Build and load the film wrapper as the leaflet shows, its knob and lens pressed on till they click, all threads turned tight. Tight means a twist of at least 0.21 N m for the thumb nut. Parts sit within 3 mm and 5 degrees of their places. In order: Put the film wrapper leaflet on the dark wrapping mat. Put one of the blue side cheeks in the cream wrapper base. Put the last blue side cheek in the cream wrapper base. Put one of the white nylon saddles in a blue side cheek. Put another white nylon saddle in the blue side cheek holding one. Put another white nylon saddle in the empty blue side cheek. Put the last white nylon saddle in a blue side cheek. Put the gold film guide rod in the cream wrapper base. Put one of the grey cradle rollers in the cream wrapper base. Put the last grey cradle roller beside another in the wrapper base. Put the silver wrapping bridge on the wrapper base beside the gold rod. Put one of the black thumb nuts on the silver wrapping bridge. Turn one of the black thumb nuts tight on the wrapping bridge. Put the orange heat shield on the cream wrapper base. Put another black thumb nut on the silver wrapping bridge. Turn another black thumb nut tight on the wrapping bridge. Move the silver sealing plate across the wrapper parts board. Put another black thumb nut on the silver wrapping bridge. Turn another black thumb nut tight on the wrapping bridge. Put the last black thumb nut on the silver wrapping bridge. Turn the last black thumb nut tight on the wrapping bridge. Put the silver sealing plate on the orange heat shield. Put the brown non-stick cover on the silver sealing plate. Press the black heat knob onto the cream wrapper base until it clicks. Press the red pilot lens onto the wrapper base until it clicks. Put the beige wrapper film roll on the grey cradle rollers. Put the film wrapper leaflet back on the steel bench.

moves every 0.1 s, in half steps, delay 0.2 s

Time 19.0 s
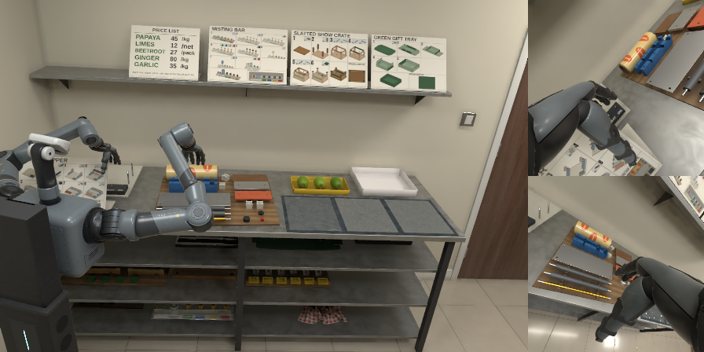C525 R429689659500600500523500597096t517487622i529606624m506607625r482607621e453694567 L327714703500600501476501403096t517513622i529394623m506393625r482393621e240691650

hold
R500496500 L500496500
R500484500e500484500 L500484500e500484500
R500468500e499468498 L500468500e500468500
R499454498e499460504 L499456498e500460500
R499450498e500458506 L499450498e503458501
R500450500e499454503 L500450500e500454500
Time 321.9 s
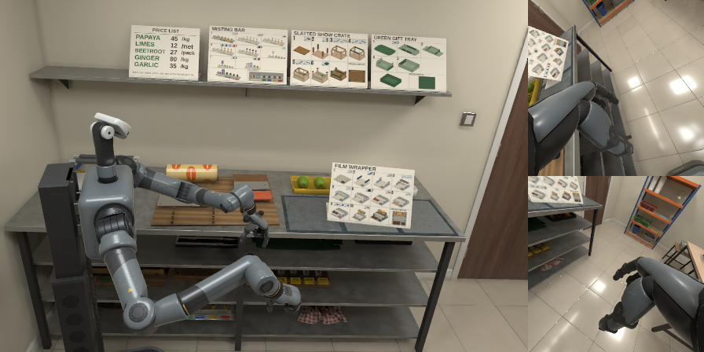C525 R531743519491596526597502525052t517500623i528593625m506544575r487540566e428721476 L501743609476597492408474470052t517500624i528407625m506456575r487460566e422720660

B500500585
B500500586
B500500586
L498498500 B500500587
B500500587
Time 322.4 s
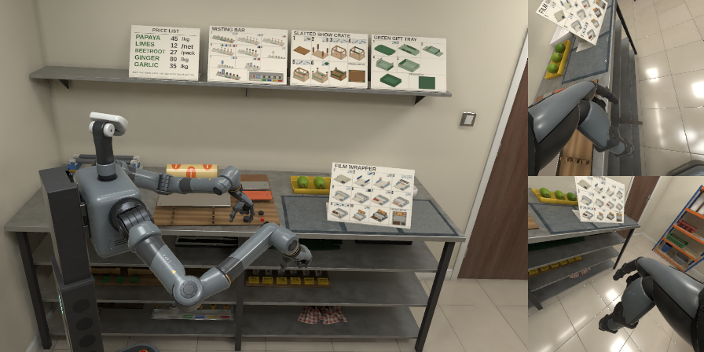C525 R540743575484596522584502554052t517500623i528593625m506544575r487540566e456721502 L484743652479597485422474444052t517500624i528407625m506456575r487460566e393720676

B500500586
B500500585
B500500584
B500500582
B500500580
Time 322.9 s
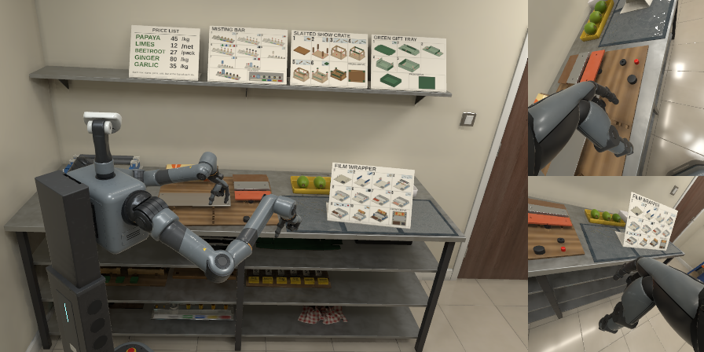C525 R531743634477596516563502578052t517500623i528593625m506544575r487540566e475721538 L454743688485597479444474422052t517500624i528407625m506456575r487460566e360720682

B500501577
B500501574
B500501571
L501500498 B500501567
B500501563
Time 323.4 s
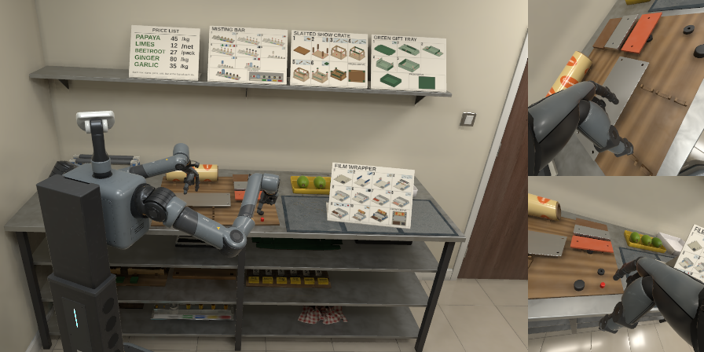C525 R507742682474596509537502593052t517500623i528593625m506544575r487540566e481721574 L417743711492597476469474408052t517500624i528407625m506456575r487460566e329720678

B500501559
R501500498 B500501555
B500501549
R501498498 B500501544
B499501539
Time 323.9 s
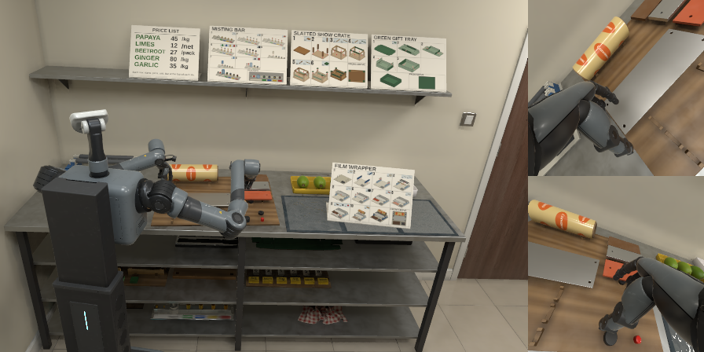C525 R479743714472596502515502599052t517500623i528593625m506544575r487540566e479721603 L384743722498597474491474404052t517500624i528407625m506456575r487460566e307720669

R501500498 B499501534
L501498499 B500501528
R501500499 B500501522
L503500500 B500501516
R504500499 L503500500500502500500 B500501510
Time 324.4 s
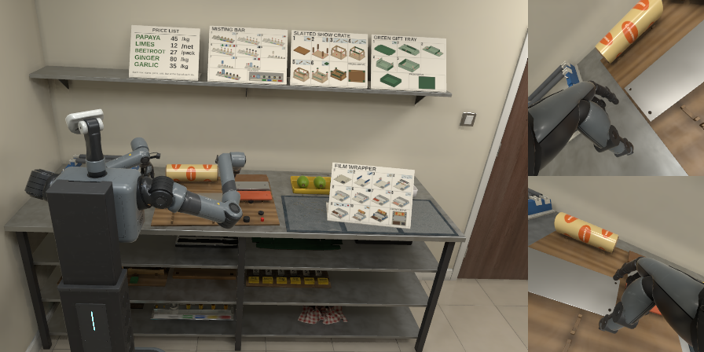C525 R459742730472596498501502600052t517500623i528593625m506544575r487540566e474721619 L364743724501597474505474403052t517500624i528407625m506456575r487460566e294720661

L503500500 B500501505
hold
hold
hold
B500500500 E496500
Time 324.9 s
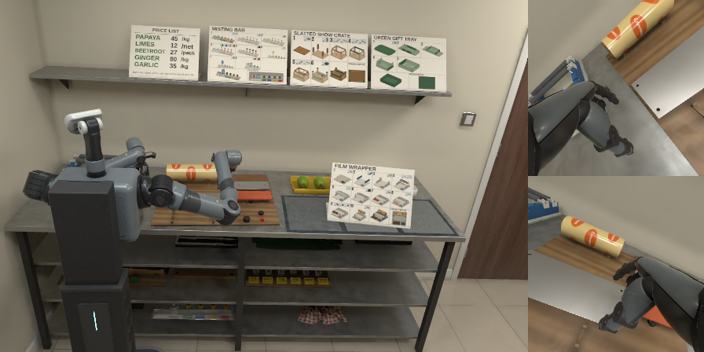C525 R454742733472596498497502600052t517500623i528593625m506544575r487540566e473721623 L359743724502597474507474404052t517500624i528407625m506456575r487460566e291720659

E477500
E447500
E413500
E384500
E365500
E358500
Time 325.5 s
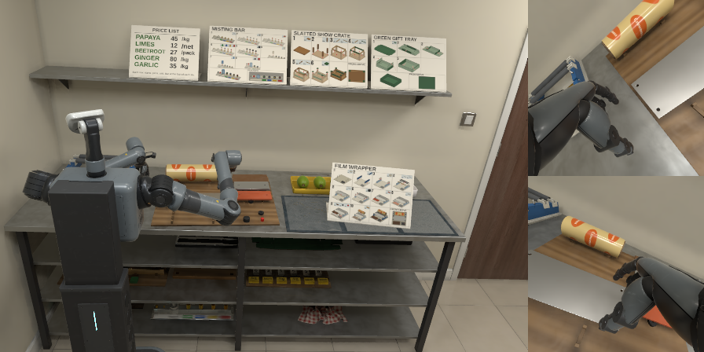C525 R454742733472596497497502600052t517500623i528593625m506544575r487540566e473721623 L359743724502597474508474404052t517500624i528407625m506456575r487460566e291720659

E365500
E386500
E417500
hold
hold
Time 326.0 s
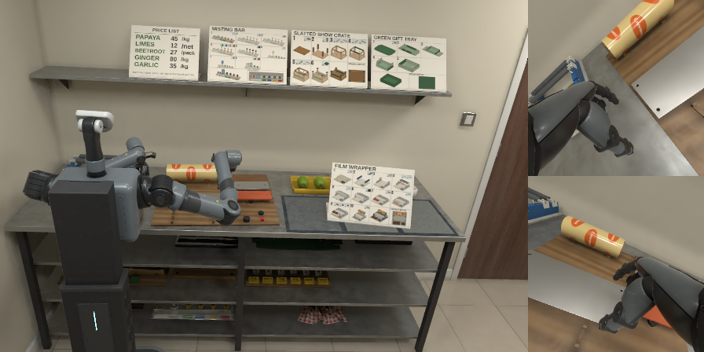C525 R454742733472596497497502600052t517500623i528593625m506544575r487540566e473721623 L359743724502597474508474404052t517500624i528407625m506456575r487460566e291720659

hold
hold
hold
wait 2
R510506508 L512502514500496500500
R525516519 L528504530500492500500
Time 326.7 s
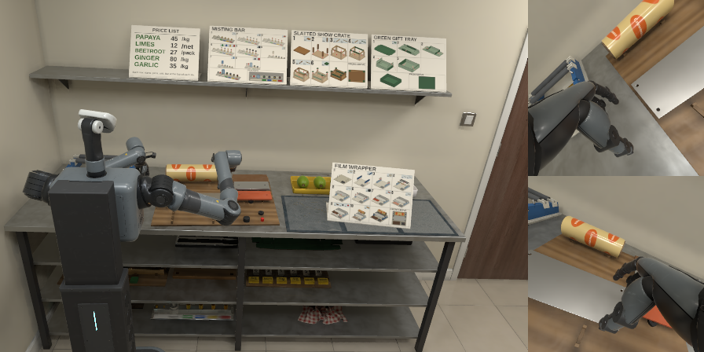C525 R454742733472596498497502600052t517500623i528593625m506544575r487540566e473721623 L359743724502597474508474404052t517500624i528407625m506456575r487460566e291720659

R540526531500502500500 L546508547500488500500e553464522
R551534539 L562510559500480500500e563434530
R558544546500504500500 L570512561500464500500e588426524
R558550546 L567512550502448500500e613442508
R543556533 L548512513502440501500e591472493
